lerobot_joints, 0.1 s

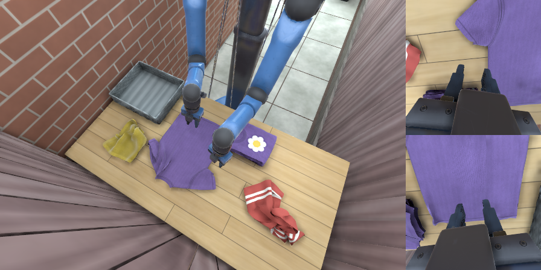R joints -28 13 106 -3 -114 20, 467 -19 137, 10 -1 -100, 12 -99 2, 35. L joints -4 23 92 -1 -109 -13, 579 187 138, 10 1 -100, -28 -96 -4, 35. Torso joints 718. Base. Camera 816 274 977, -34 -23 -91, -51 86 -3
{"right_j1.pos": -28.4, "right_j2.pos": 13.2, "right_j3.pos": 105.9, "right_j4.pos": -3.2, "right_j5.pos": -114.2, "right_j6.pos": 20.2, "right_grip.pos": 37, "left_j1.pos": -3.8, "left_j2.pos": 22.8, "left_j3.pos": 91.9, "left_j4.pos": -0.9, "left_j5.pos": -109.3, "left_j6.pos": -13.0, "left_grip.pos": 37, "t1.pos": 717.6, "forward.pos": 0.0, "left.pos": 0.0, "turn_left.pos": 0.0}

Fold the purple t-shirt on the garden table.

{"right_j1.pos": -33.4, "right_j2.pos": 12.7, "right_j3.pos": 104.2, "right_j4.pos": -2.5, "right_j5.pos": -113.4, "right_j6.pos": 27.1, "right_grip.pos": 37, "left_j1.pos": -2.9, "left_j2.pos": 26.0, "left_j3.pos": 84.3, "left_j4.pos": -1.0, "left_j5.pos": -106.0, "left_j6.pos": -9.9, "left_grip.pos": 37, "t1.pos": 717.6, "forward.pos": 0.0, "left.pos": 0.0, "turn_left.pos": 0.0}
